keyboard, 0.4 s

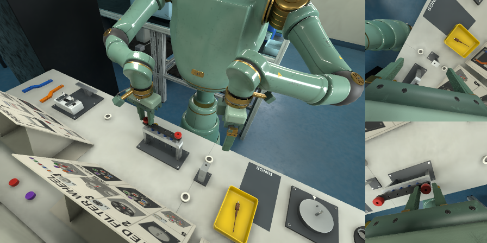R -104 492 471, 1 100 1, -83 0 56, 31. L 155 430 371, -1 100 -1, -14 -1 -99, 110. Base. Camera 642, 4 73 69, 100 -5 0

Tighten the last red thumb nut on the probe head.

R> q47
